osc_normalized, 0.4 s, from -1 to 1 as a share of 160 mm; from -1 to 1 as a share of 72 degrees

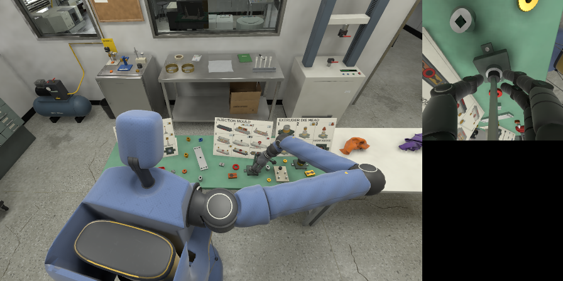R 636 -359 840, 6 38 -92, -99 15 0, 37, tips 0 -30 177, 15 29 178, -15 28 178. Base. Camera -201 -302 2012, 64 19 -74, 25 -97 -3

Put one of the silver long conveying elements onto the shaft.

[-0.002, 0.003, 0.273, 0.000, 0.000, 0.000, 0.40, 0.000, -0.033, 0.004, 0.000, 0.025, 0.000, 0.000, 0.029, 0.004, 0.000, 0.000, 0.000]
